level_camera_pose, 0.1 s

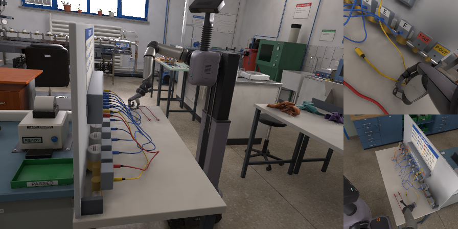R -194 494 1450, 12 94 -32, -93 0 -36, 0, tips 15 32 91, 16 44 92, 6 37 53, -8 36 47. Base. Camera 1352, 3 32 95, 99 -10 0
R452623613512594468407500464000t500500500i500500500m500500500r500500500 B500500500

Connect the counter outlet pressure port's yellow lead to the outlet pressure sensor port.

R451625616512594468407500464000t502514491i503487491
